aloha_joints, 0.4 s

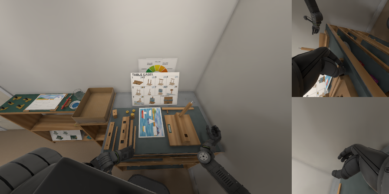R joints 8 38 -49 82 101 62 49, 528 -297 138, 93 29 21, 32 -94 -12, 36, tips 13 15 105, 18 64 105, 3 63 105, -11 64 102, -23 66 92. L joints -38 37 -20 120 12 -22 -48, 276 176 23, 54 18 -82, -32 95 0, 0, tips 13 -32 104, 14 -45 105, 5 -37 59, -8 -34 53, -18 -33 48. Torso joints 852. Base. Head 17 46. Camera 128 23 723, 66 20 -72, 29 -96 0
[-0.663, 0.642, -0.356, 2.097, 0.218, -0.384, -0.830, 0.00, 0.013, -0.032, 0.104, 0.014, -0.045, 0.105, 0.005, -0.037, 0.059, -0.008, -0.034, 0.053, -0.018, -0.033, 0.048, 0.140, 0.660, -0.858, 1.430, 1.767, 1.091, 0.854, 0.44, 0.013, 0.015, 0.105, 0.018, 0.064, 0.105, 0.003, 0.063, 0.105, -0.011, 0.064, 0.102, -0.023, 0.066, 0.092, 0.852, 0.000, 0.000, 0.000, 0.290, 0.807]

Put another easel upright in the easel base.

[-0.785, 0.586, -0.339, 2.132, 0.132, -0.345, -0.847, 0.00, 0.014, -0.044, 0.100, 0.016, -0.035, 0.101, 0.005, -0.037, 0.054, -0.008, -0.034, 0.051, -0.017, -0.033, 0.045, 0.139, 0.660, -0.858, 1.430, 1.766, 1.091, 0.854, 0.44, 0.013, 0.015, 0.105, 0.018, 0.064, 0.105, 0.003, 0.063, 0.105, -0.011, 0.064, 0.102, -0.023, 0.066, 0.092, 0.852, 0.000, 0.000, 0.000, 0.290, 0.807]
